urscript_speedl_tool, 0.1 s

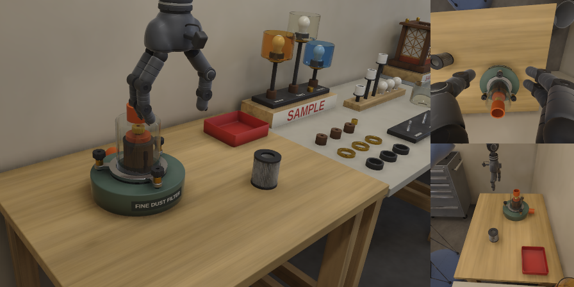R -61 283 753, 1 100 0, -81 0 -58, 102, tips 0 -67 177, 15 57 178, -15 57 178. Camera 1345, 3 43 90, 100 -7 0

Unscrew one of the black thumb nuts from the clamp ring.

speedl(in_tool([-0.138, -0.054, 0.003, 0.02, 0.00, 0.44]), a=5)
rq_move(114)
set_thumb([0.000, 0.035, 0.000])
set_index([0.000, -0.036, 0.000])
set_middle([0.000, -0.036, 0.000])
